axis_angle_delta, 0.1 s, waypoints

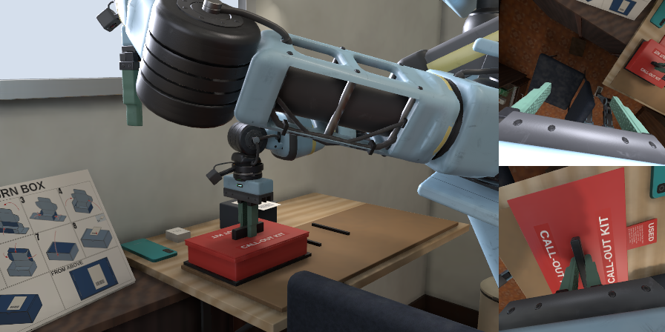R 580 -79 83, 0 0 -100, 97 -24 0, 13. L 490 296 376, 1 0 -100, 0 -100 0, 110. Base. Camera 3 867 438, 51 -84 -19, -86 -52 -1

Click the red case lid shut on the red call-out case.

right position: 0.0 0.0 -0.5; rotation: 0.03 -0.54 0.84 0.4; gripper: 0.7
left position: 0.0 0.0 0.0; rotation: -0.53 0.82 -0.21 0.4
base: 0.0 0.0 0.0
